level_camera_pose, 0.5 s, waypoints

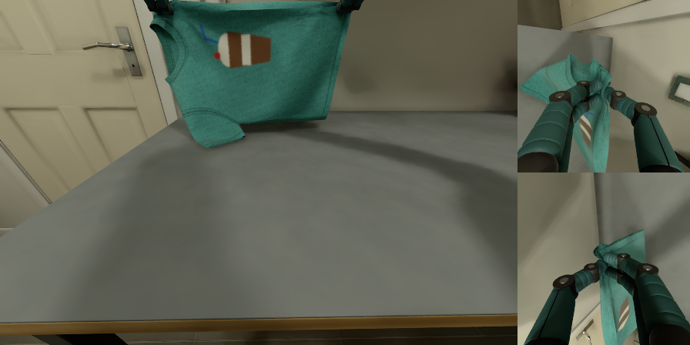R 181 -116 490, -1 76 65, 0 65 -76, 0, tips 0 -3 144, 12 8 146, -12 8 146. L -195 -112 482, 0 77 63, -1 -63 77, 0, tips 0 7 146, 12 -9 147, -12 -10 147. Base. Head 0 32. Camera 162, 0 52 85, 100 0 0
R545471373499576565500565424000t500500500i500500500m500500500 L451472370500577563499437577000t500500500i500500500m500500500 B500500500 E500500

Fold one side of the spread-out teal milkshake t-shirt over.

R545458380500559581500581441000t500525484i500481491m500480490 L451459378499560580499420560000t500472483i500523488m500522489 E499499
